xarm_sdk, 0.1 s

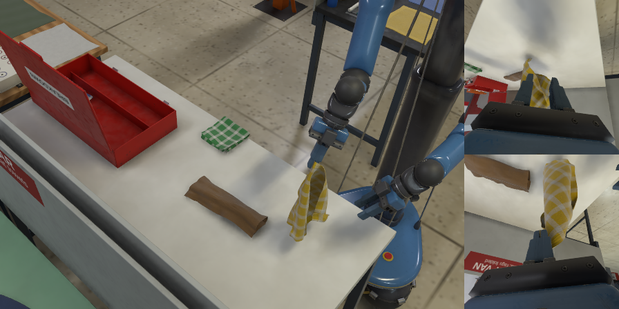R 615 -38 319, 52 0 -86, -43 87 -26, 2. L 520 102 149, 48 -49 -73, 71 70 0, 34. Base. Camera 1457 400 1305, -52 -46 -72, -68 74 3
right.set_servo_cartesian([615.2, -38.4, 318.6, -163.1, 26.6, -145.9])
right.set_gripper_position(18)
left.set_servo_cartesian([520.3, 101.8, 149.3, 179.9, 43.2, 134.4])
left.set_gripper_position(311)
base.move(0.0, 0.0, 0.0)

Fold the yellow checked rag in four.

right.set_servo_cartesian([615.4, -38.6, 318.5, -163.1, 26.7, -146.0])
right.set_gripper_position(23)
left.set_servo_cartesian([521.0, 101.7, 149.7, 180.0, 43.2, 134.5])
base.move(-0.1, 0.1, 0.0)
